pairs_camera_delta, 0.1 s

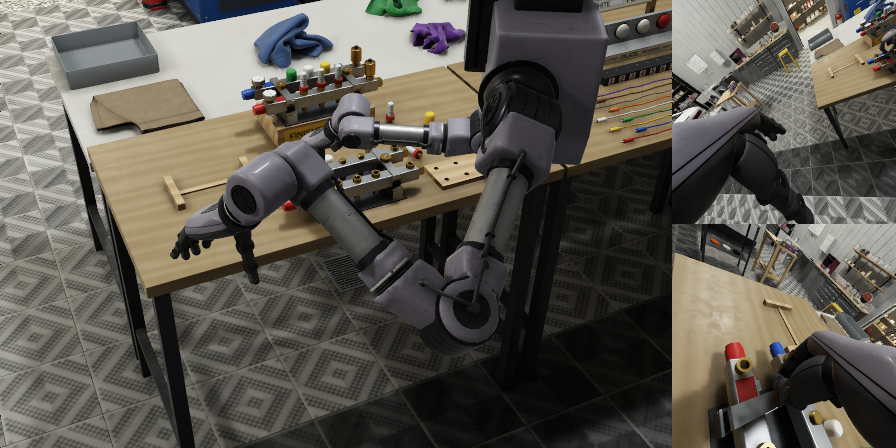R -61 -119 2183, 0 80 61, -92 -23 30, 0, tips 25 51 118, 21 56 123, 5 63 126, -12 43 55, -28 40 51. L -169 56 1358, 1 79 61, 76 40 -52, 96, tips 15 12 123, 26 -105 124, 5 -106 125, -16 -106 122, -40 -102 103. Base. Camera 1335, -1 -79 -61

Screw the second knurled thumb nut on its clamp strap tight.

R: position x=+7 y=-2 z=+5 rotation rx=+0.4 ry=+0.4 rz=-0.7 grip=+4 thumb thumb_x=-10 thumb_y=-13 thumb_z=+5 index index_x=+0 index_y=+3 index_z=+1 middle middle_x=+0 middle_y=-5 middle_z=-2 ring ring_x=+0 ring_y=+0 ring_z=+0 little little_x=+0 little_y=+0 little_z=+0 | L: position x=+2 y=+0 z=+2 rotation rx=+0.1 ry=+0.1 rz=-0.1 thumb thumb_x=+0 thumb_y=+0 thumb_z=+0 | base forward=+0 left=+0 turn_left=+0.0
